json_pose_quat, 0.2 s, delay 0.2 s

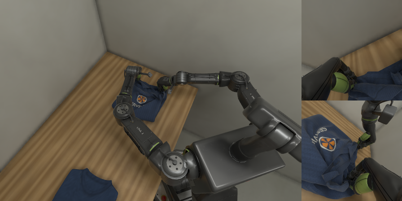R 557 61 42, 0 -1 -100, 78 63 -1, 0, tips 13 38 124, 22 49 125, 4 50 126, -13 48 122, -28 50 109. L 691 188 42, 0 0 -100, -91 42 0, 0, tips 15 -38 125, 21 -50 126, 3 -49 125, -13 -48 122, -28 -50 109. Base. Camera -4 356 984, 46 -19 -87, -28 -96 5
{"right": {"position": [0.557, 0.061, 0.042], "rotation": [0.002, 0.431, 0.902, -0.004], "gripper": 0.000, "thumb": [0.013, 0.038, 0.124], "index": [0.022, 0.049, 0.125], "middle": [0.004, 0.050, 0.126], "ring": [-0.013, 0.048, 0.122], "little": [-0.028, 0.050, 0.109]}, "left": {"position": [0.691, 0.188, 0.042], "rotation": [0.002, -0.537, 0.844, 0.002], "gripper": 0.000, "thumb": [0.015, -0.038, 0.125], "index": [0.021, -0.050, 0.126], "middle": [0.003, -0.049, 0.125], "ring": [-0.013, -0.048, 0.122], "little": [-0.028, -0.050, 0.109]}, "base": [0.000, 0.000, 0.000]}

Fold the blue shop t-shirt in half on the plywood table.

{"right": {"gripper": 0.029, "thumb": [0.015, 0.025, 0.124], "index": [0.021, 0.069, 0.126], "middle": [0.004, 0.068, 0.125], "ring": [-0.013, 0.067, 0.122], "little": [-0.028, 0.069, 0.110]}, "left": {"gripper": 0.029, "thumb": [0.015, -0.025, 0.124], "index": [0.021, -0.068, 0.126], "middle": [0.004, -0.069, 0.126], "ring": [-0.012, -0.065, 0.121], "little": [-0.028, -0.069, 0.109]}}
